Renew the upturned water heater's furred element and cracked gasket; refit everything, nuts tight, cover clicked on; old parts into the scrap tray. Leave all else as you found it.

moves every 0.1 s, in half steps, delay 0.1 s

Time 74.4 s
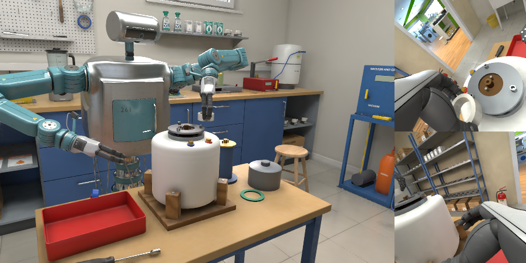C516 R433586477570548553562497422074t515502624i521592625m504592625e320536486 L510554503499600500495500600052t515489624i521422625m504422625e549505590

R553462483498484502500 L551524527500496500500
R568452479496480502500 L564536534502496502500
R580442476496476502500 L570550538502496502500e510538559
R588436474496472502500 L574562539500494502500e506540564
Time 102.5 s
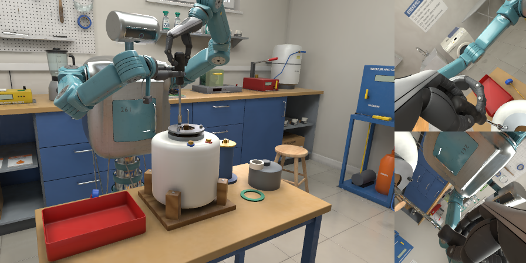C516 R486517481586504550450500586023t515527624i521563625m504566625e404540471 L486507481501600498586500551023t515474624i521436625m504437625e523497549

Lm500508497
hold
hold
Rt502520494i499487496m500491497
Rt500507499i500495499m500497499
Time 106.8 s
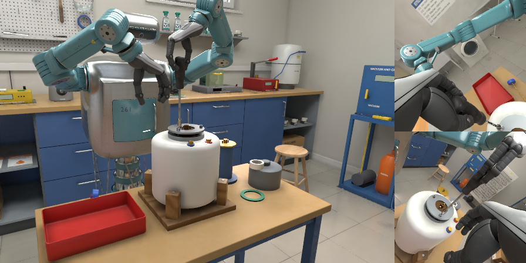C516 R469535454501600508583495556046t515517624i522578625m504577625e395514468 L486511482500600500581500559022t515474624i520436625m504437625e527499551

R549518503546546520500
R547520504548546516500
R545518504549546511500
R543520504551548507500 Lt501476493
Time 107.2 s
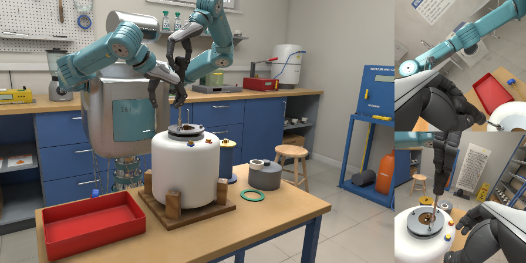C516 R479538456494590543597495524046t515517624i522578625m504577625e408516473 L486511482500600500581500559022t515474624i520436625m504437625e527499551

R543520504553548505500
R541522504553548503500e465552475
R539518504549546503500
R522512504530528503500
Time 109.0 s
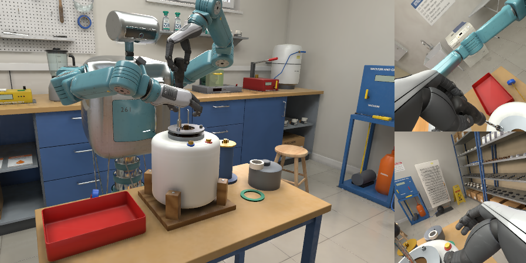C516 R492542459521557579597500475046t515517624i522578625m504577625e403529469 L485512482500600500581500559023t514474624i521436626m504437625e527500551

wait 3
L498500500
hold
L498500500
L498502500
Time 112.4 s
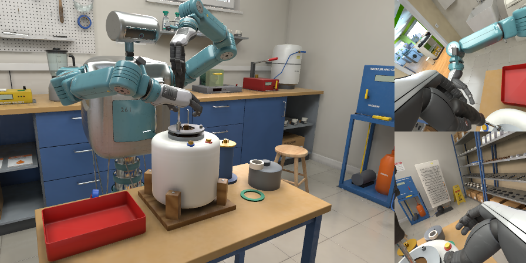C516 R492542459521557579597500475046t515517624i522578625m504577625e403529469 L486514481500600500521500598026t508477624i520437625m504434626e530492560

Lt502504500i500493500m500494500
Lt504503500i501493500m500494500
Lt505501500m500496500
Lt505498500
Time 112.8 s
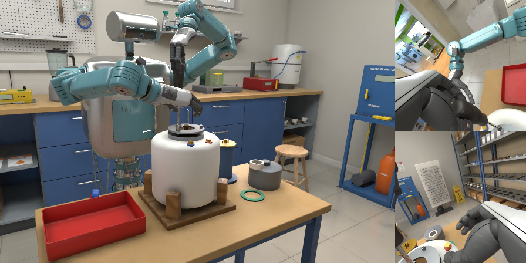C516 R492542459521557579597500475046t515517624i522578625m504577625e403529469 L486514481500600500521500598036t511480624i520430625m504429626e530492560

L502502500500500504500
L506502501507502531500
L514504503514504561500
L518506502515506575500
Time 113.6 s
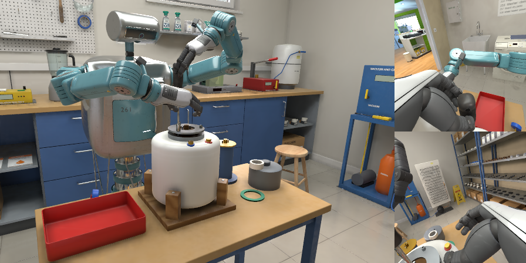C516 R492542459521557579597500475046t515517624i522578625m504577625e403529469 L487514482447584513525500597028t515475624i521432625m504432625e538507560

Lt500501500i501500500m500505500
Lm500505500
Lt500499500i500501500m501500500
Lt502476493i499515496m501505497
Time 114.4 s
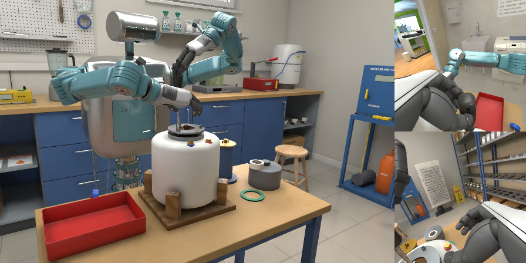C516 R492542459521557579597500475046t515517624i522578625m504577625e403529469 L487515482447584514525500597021t515472624i523435625m505436625e538507560

L500492500500494500500t505461481i498528488m500515493
L500492504500470500500t507457477i500531485m501517492
L501496506500442500500t507454474i498533484m501518491
L499496508500428500500t508452472i497534482m500519490
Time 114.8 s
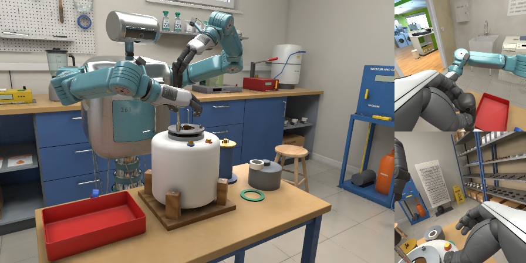C516 R492543459521557579597500475046t515517624i522578625m504577625e403529469 L487514482446584506510500599021t513471624i523435625m505435626e539506563

L499498508500426500500t511452471i497536481m500522489
L496498504498426500500t515454472m500523488
L496500504498424500500m500524487e480440526
L496500504496424500500t521457474i497537480m498526486
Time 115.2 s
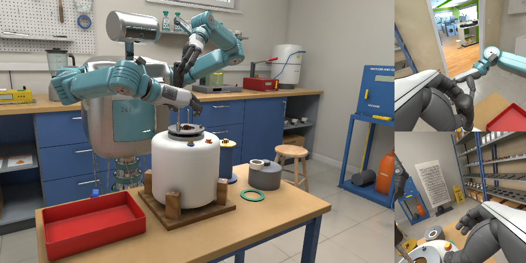C516 R492542459521557579597500475046t515517624i522578625m504577625e403529469 L487513483451584479459499591018t504466621i523434626m508432627e541497573

L498500502496428500500
L500500498496452500500t525458475m503525488
hold
L500498500498494500500i497539478m501522489
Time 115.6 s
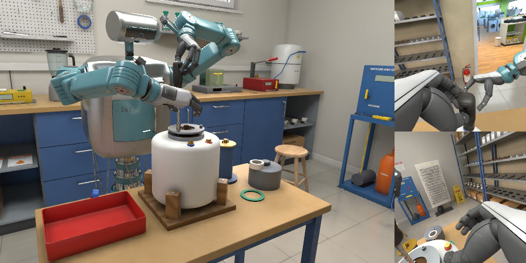C516 R492542459521557579597500475046t515517624i522578625m504577625e403529469 L487514483463584461427500568019t513468623i523434626m506435625e535487573

hold
L498500500t509452470i498536480
Li498535481m497517492
hold
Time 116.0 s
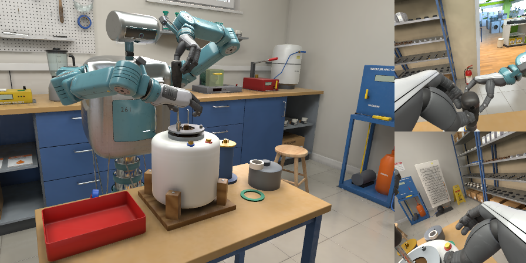C516 R492542459521557579597500475046t515517624i522578625m504577625e403529469 L487513483464584459426501567019t519471624i521436625m507439623e534486573

Lt507450469m499514494
Lt503472489i499519493m501504498
Lt500502501i499502500m501490505
Lt500504501i499502500m500487506
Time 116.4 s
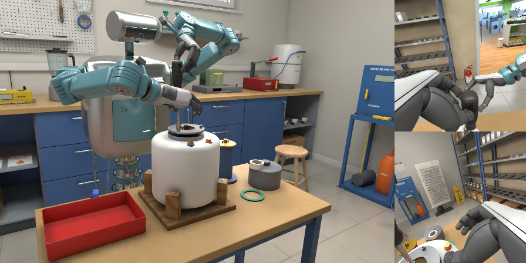C516 R492542459521557579597500475046t515517624i522578625m504577625e403529469 L487513483464584459426501567011t519468623i522432625m505452617e534486573

Lt501505500i499502499m500487505
Lt500503499i499501499m501491502
Lt501503499i500499499m501494500
Lt499508500i500493500m501492501
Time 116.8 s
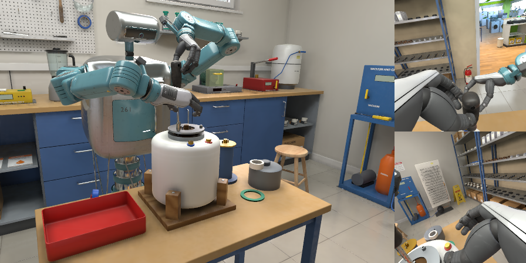C516 R492542459521557579597500475046t515517624i522578625m504577625e403529469 L487513483464584460426500567024t519474624i521433625m505438622e534487573

Lt498505500m499493502
Lt497503501i500496501
Lt497499501i500500501m499497502
L498500498511508487500i500502500
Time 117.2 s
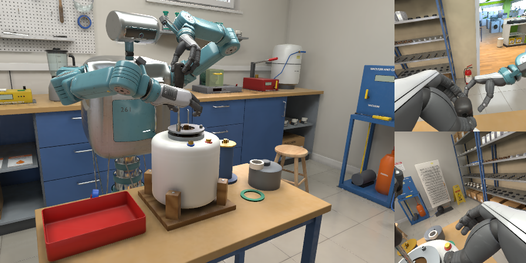C516 R492542459521557579597500475046t515517624i522578625m504577625e403529469 L487513483463584460426500567036t517479624i521427625m505431624e534487573

L493500495533520465500
L491500489547528447500m500499500e430458444
L489502489553530443500
L491502493542524454500t499494500i500504500m500505500
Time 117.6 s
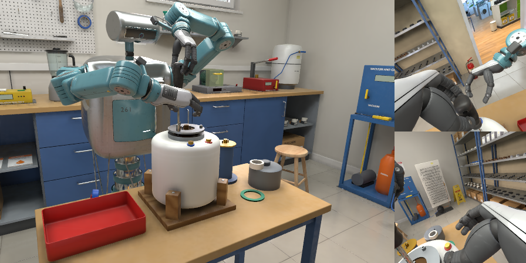C516 R492542459521557579597500475046t515517624i522578625m504577625e403529469 L486514482485598486437502578034t516478625i521429625m504429625e527482566

L496502498522512476500m500505500
Lt500494500i500504500
Li500505500m500505500
Lt501494498i500503499m500502499
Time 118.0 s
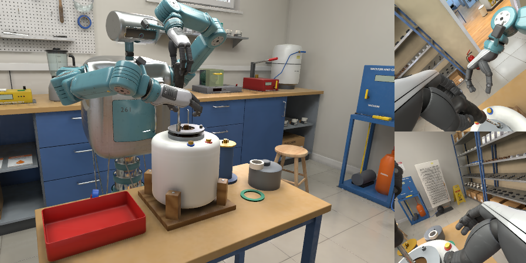C516 R492542459521557579597500475046t515517624i522578625m504577625e403529469 L486514483500600501444500583026t515474625i521432625m504433625e517479560

Lt501481494i500511497m500505498
Lt503469488i499517494m500508496
Lt503467487i499520493m500510496
L500494500i499521493m500511496
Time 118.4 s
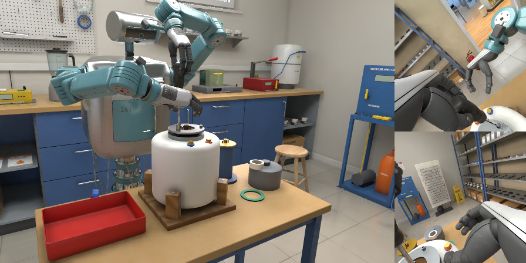C516 R492542459521557579597500475046t515517624i522578625m504577625e403529469 L486515482500600500443500582022t515471624i521433625m504434625e517479560

L500486500
L500480500i499521492
L500480500
L500484500
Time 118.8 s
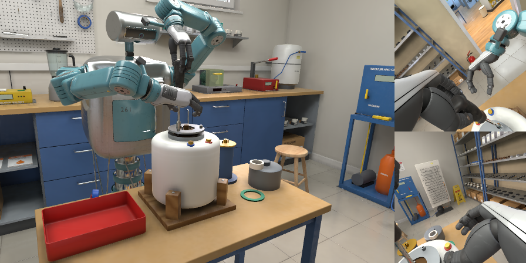C516 R492542459521557579597500475046t515517624i522578625m504577625e403529469 L486512482500600500443500582022t515471624i521433625m504434625e517478560

hold
L500496500
hold
hold
hold
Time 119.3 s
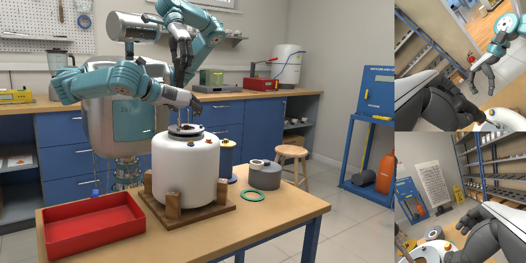C516 R492542459521557579597500475046t515517624i522578625m504577625e403529469 L486510482500600500443500582022t515471624i520433625m504435625e516478560

hold
L498500500
L498502500
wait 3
L500496518500536500500
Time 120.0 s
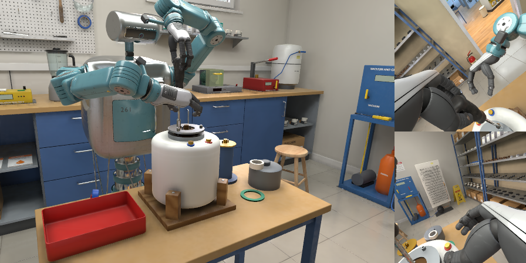C516 R492542459521557579597500475046t515517624i522578625m504577625e403529469 L486511482500600500443500582022t515471624i520433625m504435625e516478560

L499494536500570500500e566526544
L503494548500584500500e575536551
L501496548500586500500t502468487e566542542
L498496544500586502500e557548531
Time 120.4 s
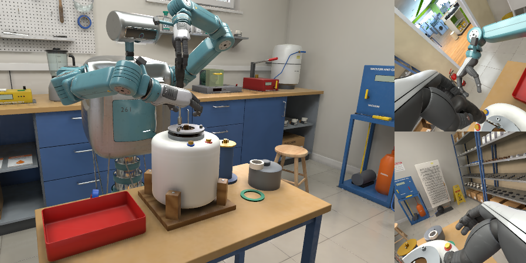C516 R492542459521557579597500475046t515517624i522578625m504577625e403529469 L486510490501600500488500599022t515471624i520433625m504435625e527482566

L498496544500584502500
L500496546500584500500
L500496544500582500500
L500496538502570500500
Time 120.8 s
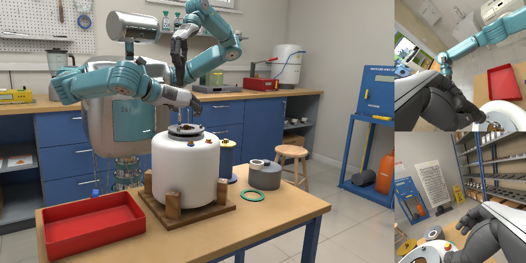C516 R492542459521557579597500475046t515517624i522578625m504577625e403529469 L486509499501600499547501588022t514471624i520434625m504435625e537492571

L499498530502558500500
L498502520502542500500e503514494
L499504512500526500500
L501504506500512500500
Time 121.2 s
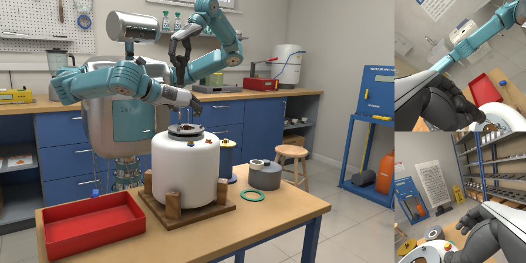C516 R492542459521557579597500475046t515517624i522578625m504577625e403529469 L486509505500600499577500564022t514471624i520434625m504435625e540498569

L500506504
L500508502
L500506500
L500504498
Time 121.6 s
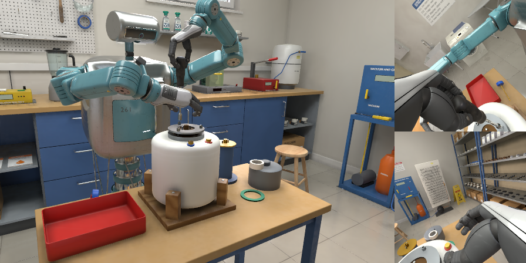C516 R492542459521557579597500475046t515517624i522578625m504577625e403529469 L486510506500600499579500562022t514471624i520434625m504435625e540499569

hold
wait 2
L498500500
hold
L498502500
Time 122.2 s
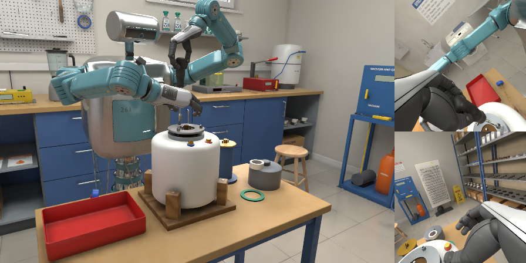C516 R492542459521557579597500475046t515517624i522578625m504577625e403529469 L486511506500600499579500562022t514471624i520434625m504435625e540500569

L498502500
L498502500
L500504500
L500506500
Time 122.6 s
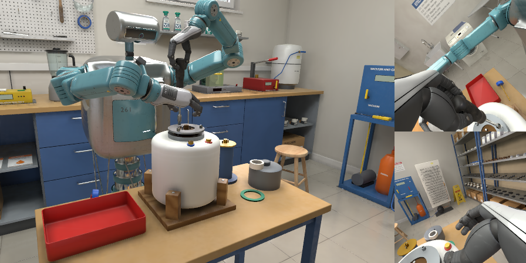C516 R492542459521557579597500475046t515517624i522578625m504577625e403529469 L486511506500600499579500562022t514471624i520434625m504435625e540500569

L500506500500496500500
L500506500500480500500
L500506500502460500500
L500506500502442500500
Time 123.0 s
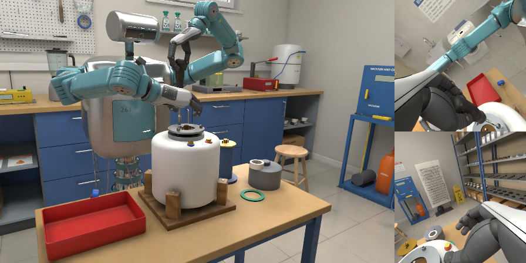C516 R492542459521557579597500475046t515517624i522578625m504577625e403529469 L486512506500600499575501566022t514471624i520434625m504434625e541500570

L500506498500430500500e497466534
L500504498500424500500
L498498500498430500500
L498498500498454500500
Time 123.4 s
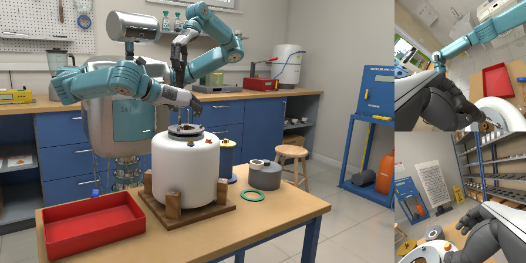C516 R492542459521557579597500475046t515517624i522578625m504577625e403529469 L486513505500600500536500593022t512471624i520434625m504434625e540493576

Lt509469488m501514495
hold
Lt512469488i499518494m500515494
hold
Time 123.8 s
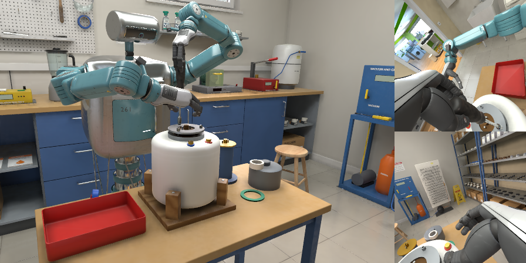C516 R492542459521557579597500475046t515517624i522578625m504577625e403529469 L485513505500600499517501598022t508471624i521435624m505432625e539490577

L500502500t514456477i499527488m500520491
L500506500t516450470i499532484m501522490
L500510500t508472490i499517494m501512496
Lt499500500i499499500m499500500
Lt500501500i499498500m499499500
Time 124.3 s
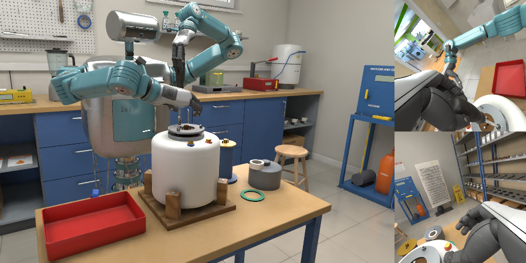C516 R492542459521557579597500475046t515517624i522578625m504577625e403529469 L485513505500600499517501598021t509471624i522436625m505432625e539491577

Lt500502500i499497500m499498500
Lt501501500i499497500m500498500
Lt501502500i499497500m500497500
Lt504506500i500495500m500496500
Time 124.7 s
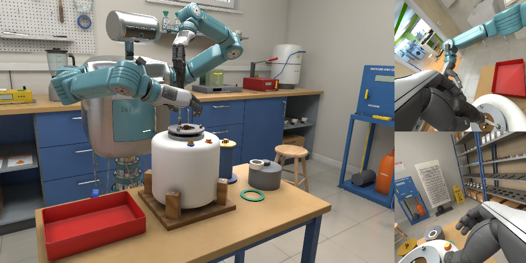C516 R492543459521557579597500475046t515517624i522578625m504577625e403529469 L485514505500600499517501599027t507474624i521433625m504430625e539491577

Lt505505501
Lt506503501i500498501m501500500
Lm500502500
L504500500504500518500
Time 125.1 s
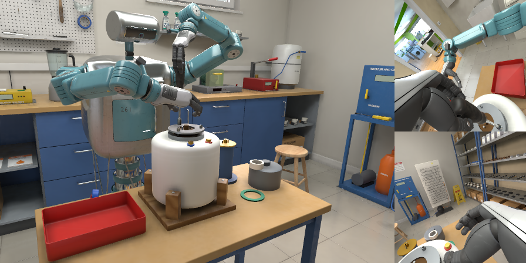C516 R492542459521557579597500475046t515517624i522578625m504577625e403529469 L485514505500600499517500599036t512479624i521428625m504426625e539491577

L510502499509500547500
L518504496511500569500t501499500e541566526
L518506496511498577500
L512504499508498562500t501493500i501506500m500505500
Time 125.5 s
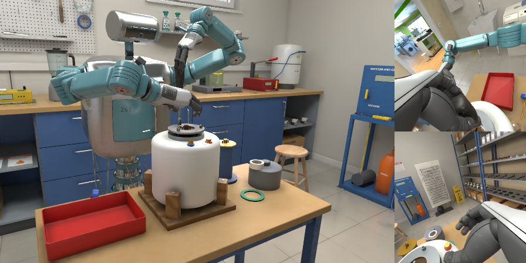C516 R492542459521557579597500475046t515517624i522578625m504577625e403529469 L486515505472596505517500599035t514478625i521429626m504429625e544499580

L506502499505500532500
Lt500494500i500506500m500505500
L498500500500500500500t500498500i500502500m500501500
Lt502478493i499515495m500507497
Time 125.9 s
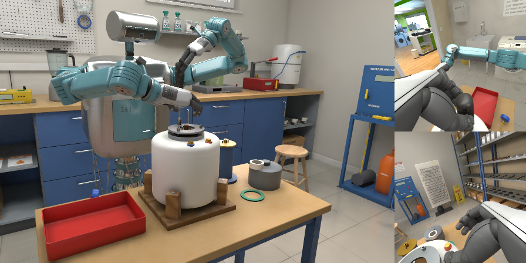C516 R492542459521557579597500475046t515517624i522578625m504577625e403529469 L487515505446584509517500599027t515474625i521433626m504432626e548507582

Lt505458480i499527488m501514494
Lt508446467i498537481m501519491
Lt508449468
L500496500t508449468i496537480m501520491
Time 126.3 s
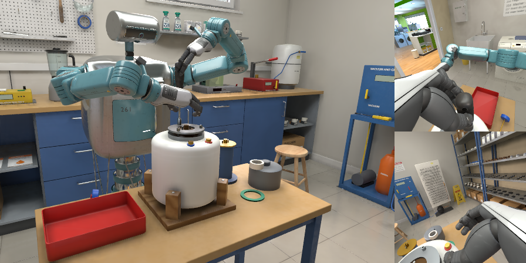C516 R492542459521557579597500475046t515517624i522578625m504577625e403529469 L487515505446584509516500599022t515471624i524434626m504433625e548507582

L500494500
L500492500500488500500i497538480
L500494502500468500500
L499496506500452500500
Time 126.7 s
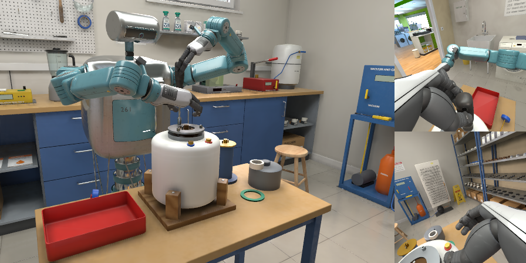C516 R492542459521557579597500475046t515517624i522578625m504577625e403529469 L487514505446584508513500599022t515470624i522434626m505433625e548506583

L499498506498444500500
L498498504498440500500e491464535
L498500504498436500500t514451469m500523489
L500500502498436500500
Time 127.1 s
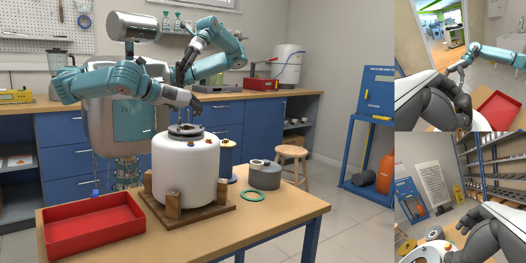C516 R492542459521557579597500475046t515517624i522578625m504577625e403529469 L486514506447584488476499597021t507468623i523434626m505430626e547501590

L500502502498436500500t520454471i497539479m500527487
L500502500498436500500
L498500502498434498500e460438482
L498500500496448498500t518452470
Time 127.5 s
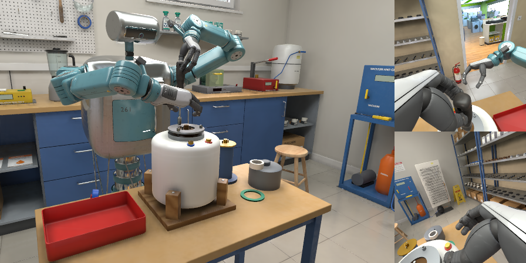C516 R492542459521557579597500475046t515517624i522578625m504577625e403529469 L486514506457584467436498577021t509468623i523434626m508430626e543491590

L498498500496474498500t514451469m497523489
hold
Lt510449468m498520491
hold
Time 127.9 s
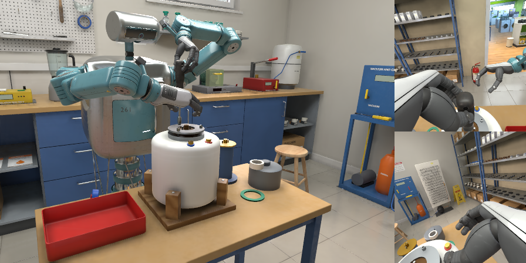C516 R492542459521557579597500475046t515517624i522578625m504577625e403529469 L487514506468584456420501560022t518471624i522434626m505434624e538485588

Lm501518492
Lt506458479i499530487m500514495
Lt502485496i499511497m500505499
Lt500501500i501500500m500499500
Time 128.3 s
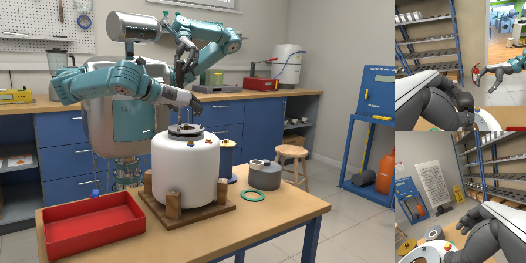C516 R492542459521557579597500475046t515517624i522578625m504577625e403529469 L487514506468584456420501560022t518471624i521434626m504435624e538484588

Li501499500m501498500
Lt501501499i501498500m500497500
Lt501501499i500498500m500497500
Lt500505499i500495499m500494500
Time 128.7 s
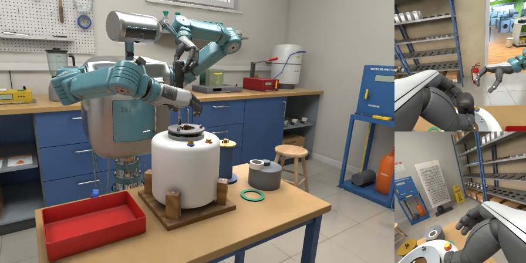C516 R492542459521557579597500475046t515517624i522578625m504577625e403529469 L486514506467584456420501560027t517474625i521432626m504433624e538485588

Lt499506500i500494500m500494501
Lt498504501i500497500m500497501
Lt498501501i500501500m500500501
L500500500504502496500t498499500m500502500
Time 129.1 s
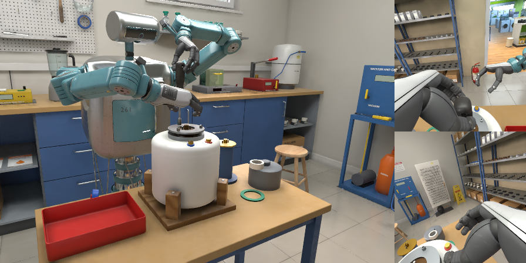C516 R492542459521557579597500475046t515517624i522578625m504577625e403529469 L486514506467584456420500560038t517479624i521426626m504427625e538485588

L498500496524516478500
L493500491544532458500
L491502487555540447500t500499500
L491504489553540449500t500498500i500503500m500503500e442464437
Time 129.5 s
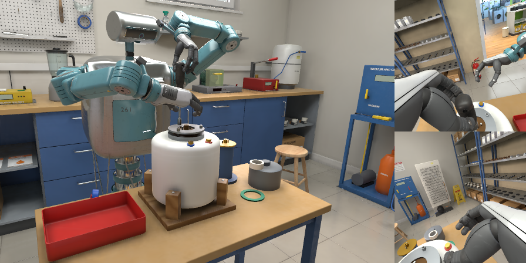C516 R492542459521557579597500475046t515517624i522578625m504577625e403529469 L486514506477594474428502569035t515478624i521429625m504428625e534481583

L493502495533526467500t500496500i500505500m500505500
Lt500496500i500505500
Lt500496500i500505500m500505500
L502500502500500500500t500496500i500505500m500505500
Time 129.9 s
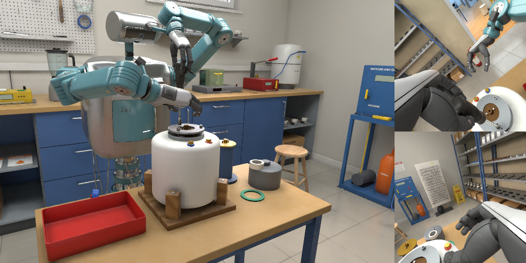C516 R492542459521557579597500475046t515517624i522578625m504577625e403529469 L486515505500600500443500582028t515475624i521433626m504433625e526477574

L500500500t500501500i500501500m500505500
Lt500493498i500504498m500501499
Lt501480494i499512496m500504497
Lt503468488i499519493m501508496
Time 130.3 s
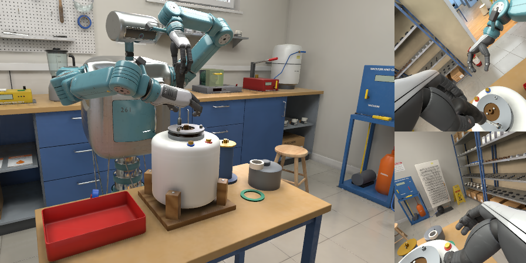C516 R492542459521557579597500475046t515517624i522578625m504577625e403529469 L486515505500600500443500582026t515476625i521435625m504436626e526477574

Lt504467488i499521493m501510496
Li499521492m501511496
L500492500
L500484500
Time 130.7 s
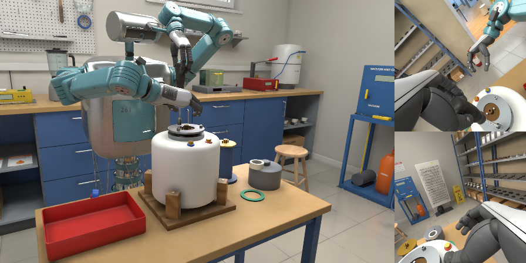C516 R492542459521557579597500475046t515517624i522578625m504577625e403529469 L486515505500600500443500582022t515473624i522436625m505435625e526477574

L500480500
L500480500
L500486500
hold
